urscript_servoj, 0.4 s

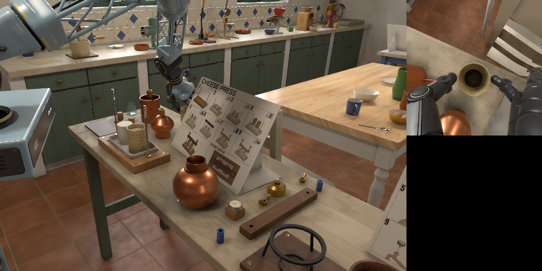R joints -16 62 42 96 82 -28 -15, 651 595 90, 35 35 -87, 71 -70 0, 76, tips 0 -51 176, 30 121 160, 0 48 178, -30 125 157. Torso joints 584. Camera 336 -713 580, 26 87 -42, 96 -28 0
servoj([-0.2846, 1.0881, 0.7307, 1.6705, 1.4281, -0.4904, -0.2681])
rq_move(128)
set_thumb([0.000, -0.051, 0.176])
set_index([0.030, 0.121, 0.160])
set_middle([0.000, 0.048, 0.178])
set_ring([-0.030, 0.125, 0.157])
set_torso([0.584])

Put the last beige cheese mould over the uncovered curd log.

servoj([-0.2871, 1.0937, 0.7276, 1.6680, 1.4172, -0.4895, -0.2594])
rq_move(171)
set_thumb([0.000, -0.043, 0.176])
set_index([0.030, 0.124, 0.157])
set_middle([0.000, 0.039, 0.178])
